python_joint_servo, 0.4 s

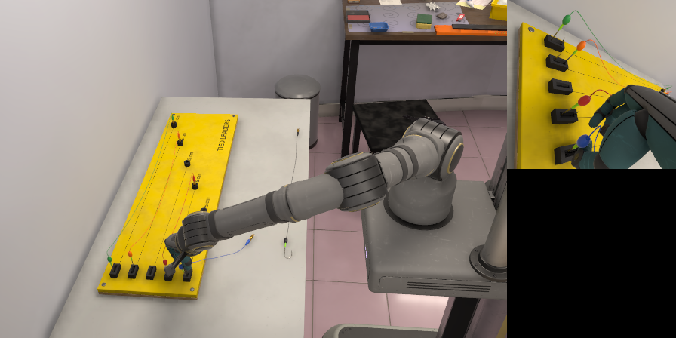R joints -55 71 -52 77 17 39 67, 586 118 53, -2 -3 -100, 69 -73 0, 7, tips 14 25 90, 15 54 91, 5 37 62. Torso joints 590. Base. Camera 313 854 935, 10 -77 -63, -99 -10 -4
arm.servo_j([-0.959, 1.231, -0.902, 1.337, 0.305, 0.679, 1.169])
arm.gripper.move(0.007)
arm.move_thumb(0.014, 0.025, 0.090)
arm.move_index(0.015, 0.054, 0.091)
arm.move_middle(0.005, 0.037, 0.062)
torso.move(0.590)
base.move(0.000, 0.000, 0.000)

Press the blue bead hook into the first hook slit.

arm.servo_j([-0.967, 1.220, -0.903, 1.365, 0.304, 0.665, 1.164])
arm.move_thumb(0.015, 0.025, 0.090)
arm.move_index(0.015, 0.053, 0.091)
